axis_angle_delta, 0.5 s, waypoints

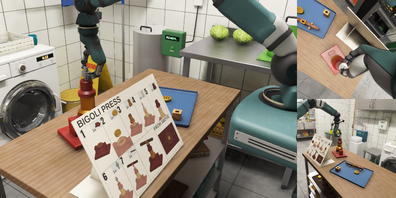R 662 215 269, 59 5 -80, -80 -8 -60, 22, tips 15 30 124, 21 66 126, 3 67 125. Base. Camera -87 809 617, 56 -70 -44, -78 -63 3

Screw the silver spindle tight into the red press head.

position: 0.3 0.0 0.1; rotation: 0.32 -0.79 -0.52 0.7; gripper: 0.8; thumb: -0.1 0.0 0.0; index: -0.1 0.0 0.0; middle: 0.0 -0.1 0.0
